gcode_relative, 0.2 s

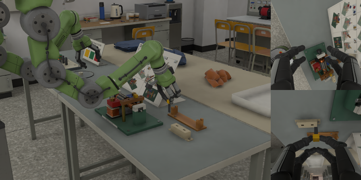R 593 -338 967, 42 -7 -91, 20 98 1, 12, tips 19 -13 146, 18 15 146, -18 6 143, -18 -5 143. L 528 156 1057, 41 -3 -91, 80 -47 38, 60, tips 19 38 147, 18 -38 146, -18 -38 146, -18 38 146. Base. Camera -435 -1195 1488, 64 68 -34, 72 -69 -2

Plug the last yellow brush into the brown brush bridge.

T1 G91 G1 X-10.3 Y42.3 Z14.5 A0.1 B-0.2 C0.5 S0.0
T1 M100 (thumb) 0.0 -1.1 0.2
T1 M100 (index) 0.0 2.0 1.2
T1 M100 (middle) 0.0 2.1 1.1
T1 M100 (ring) 0.0 -1.0 1.0
T2 G91 G1 X-0.1 Y0.3 Z0.0 A0.0 B0.0 C0.0 S60.0
